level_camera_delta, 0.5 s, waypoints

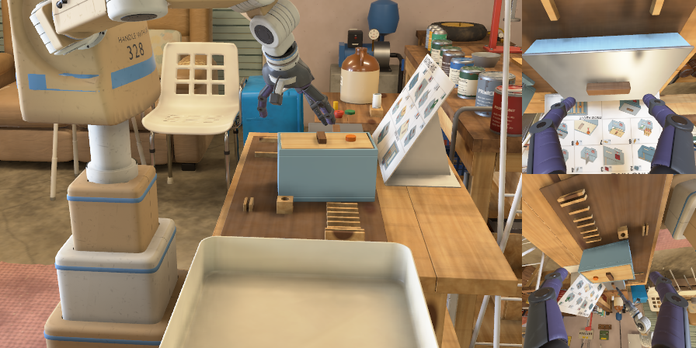R 69 342 1237, 19 84 51, -93 0 36, 125, tips 0 -71 146, 0 70 146. L 179 491 1775, 57 82 -5, 9 0 100, 102, tips 0 60 146, 0 -59 147. Base. Camera 608, 0 35 94, 100 0 0

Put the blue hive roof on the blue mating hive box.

R500500500500500500501t500500500i500500500 L533545495500499500501t500501500i500500500 B500500500
